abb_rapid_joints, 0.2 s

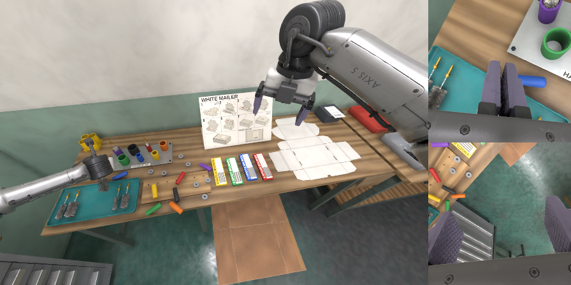R joints 110 5 -87 61 -75 103 -121, 582 19 491, 0 0 -100, 0 -100 0, 94. L joints -36 78 13 113 23 -84 -101, 351 645 155, 18 73 -66, 77 -52 -36, 4. Torso joints 395. Camera 230 33 740, 59 27 -76, 42 -91 0
T_ROB_R: MoveAbsJ [109.6,4.9,-86.7,61.4,-74.9,103.4,-121.1], vmax, fine, tool0;
T_ROB_R: g_MoveTo 94.0;
T_ROB_L: MoveAbsJ [-36.2,77.8,13.0,113.2,22.5,-83.7,-101.3], vmax, fine, tool0;
T_ROB_L: g_MoveTo 4.3;
Set_torso [394.9];

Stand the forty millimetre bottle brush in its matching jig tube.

T_ROB_R: MoveAbsJ [109.6,4.9,-86.7,61.5,-74.8,103.5,-121.1], vmax, fine, tool0;
T_ROB_L: MoveAbsJ [-22.3,77.8,-0.7,112.4,10.8,-84.2,-93.8], vmax, fine, tool0;
T_ROB_L: g_MoveTo 0.3;
Set_torso [394.0];
